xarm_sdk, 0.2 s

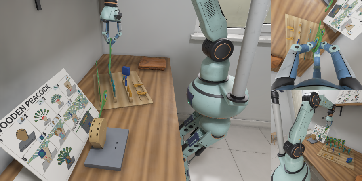R 518 115 371, 6 15 -99, 99 11 7, 0, tips 0 -11 146, 5 4 145, -5 4 145. Base. Camera 315 909 595, 8 -85 -52, -99 -10 2
arm.set_servo_cartesian([518.1, 114.5, 370.9, 175.9, -8.2, 96.7])
arm.set_gripper_position(0)
arm.move_thumb(0.0, -11.0, 145.6)
arm.move_index(5.2, 3.6, 144.6)
arm.move_middle(-4.6, 3.8, 145.2)
base.move(0.0, 0.0, 0.0)

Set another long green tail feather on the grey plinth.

arm.set_servo_cartesian([519.1, 173.4, 348.8, 177.5, -15.0, 93.7])
arm.set_gripper_position(190)
arm.move_thumb(0.0, 15.2, 127.9)
arm.move_index(-24.5, -14.3, 116.9)
arm.move_middle(24.4, -14.5, 116.5)
